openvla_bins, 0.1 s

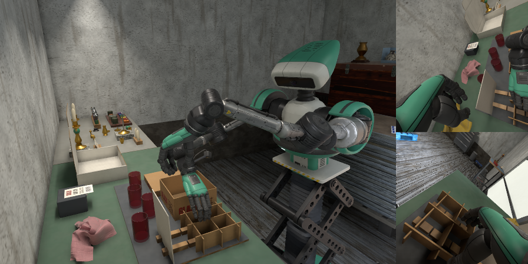R 8 284 973, 3 96 29, 48 25 -84, 85, tips 15 -3 125, 21 97 125, 4 97 125, -13 97 122, -27 95 107. L -54 104 750, 2 95 30, 94 8 -34, 15, tips 15 -32 124, 22 -62 126, 4 -62 126, -13 -62 121, -28 -64 109. Base. Camera 651, -2 -96 -29

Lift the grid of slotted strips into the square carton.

129 133 129 128 128 128 225 128 128 128 128 128 128 128 128 128 128 128 128 128 128 128 128 128 128 128 128 128 40 128 128 128 128 128 128 128 128 128 128 128 128 128 128 128 128 128 128
